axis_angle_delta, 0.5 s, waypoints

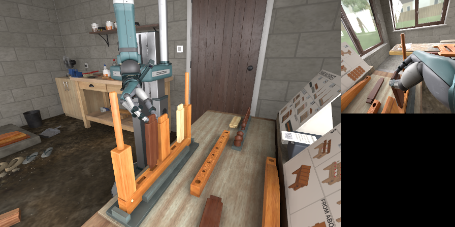R 487 459 1030, 5 77 -63, 100 -1 7, 16, tips 15 24 124, 15 65 125, 7 45 63. Base. Camera 835 737 1199, -81 -48 -34, -50 86 -2

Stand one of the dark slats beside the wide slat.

position: 0.0 0.1 -0.5; rotation: 0.76 -0.65 0.02 0.5; gripper: 0.1; thumb: 0.2 2.4 -0.7; index: 0.4 -2.3 -0.8; middle: 0.0 0.0 0.0
base: 0.0 0.0 0.0
